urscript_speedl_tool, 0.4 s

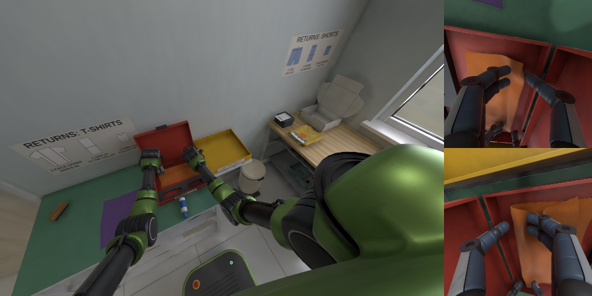R -209 802 589, -11 97 22, 37 25 -90, 28, tips 0 -23 145, 12 22 146, -12 22 146. L -381 792 509, 0 100 -1, -50 0 87, 25, tips 0 22 145, 12 -20 147, -12 -20 146. Base. Camera 1615, 0 75 66, 100 0 0

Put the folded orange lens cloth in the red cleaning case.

speedl(in_tool([0.010, 0.036, -0.019, 0.21, -0.01, 0.00]), a=5) # right
rq_move(182) # right
set_thumb([0.000, 0.000, 0.000]) # right
set_index([0.000, 0.000, 0.000]) # right
set_middle([0.000, 0.000, 0.000]) # right
speedl(in_tool([0.003, -0.045, -0.077, 0.00, 0.00, 0.00]), a=5) # left
rq_move(182) # left
set_thumb([0.000, 0.012, 0.000]) # left
set_index([0.000, -0.014, 0.000]) # left
set_middle([0.000, -0.016, 0.000]) # left
set_base([0.000, 0.000, 0.000])
